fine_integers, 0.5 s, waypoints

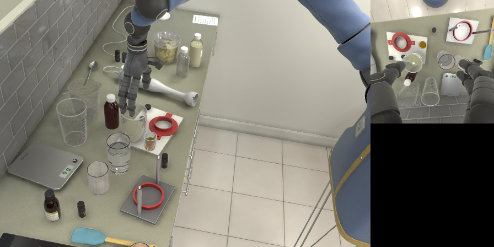R 838 -131 1199, 0 0 -100, 15 99 0, 127, tips 0 -76 177, 15 73 178, -15 73 178. Base. Camera 559 892 2022, 8 -75 -66, -98 -18 8
83822,-13063,119895,-2303,-31288,-63,12701,0,-7625,17716,1517,7325,17846,-1517,7326,17846,0,0,0

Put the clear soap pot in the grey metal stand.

87036,-21860,113837,-4270,-31115,-56,11521,0,-7250,17665,1517,7014,17820,-1517,7015,17820,-23,76,4
